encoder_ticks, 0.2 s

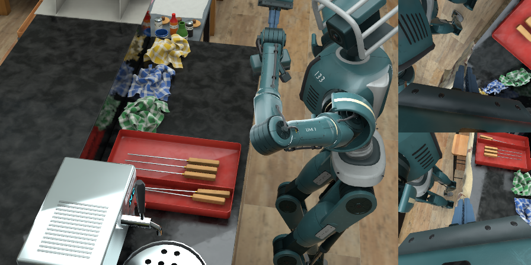R joints 126 83 -85 125 143 -88 126, 276 -218 269, 1 62 -78, 94 27 22, 2. L joints 119 44 -72 123 130 -88 19, 275 76 267, 0 -34 -94, 94 32 -12, 6. Torso joints 417. Base. Camera 287 1540 1359, 10 -74 -67, -99 -14 1
3477,2989,1081,3471,3670,1051,3480,2,3398,2544,1226,3449,3526,1052,2266,6,417,0,0,2048

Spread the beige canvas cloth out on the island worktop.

3445,3017,1067,3503,3642,1075,3455,3,3369,2557,1212,3487,3494,1077,2271,5,417,0,0,2048
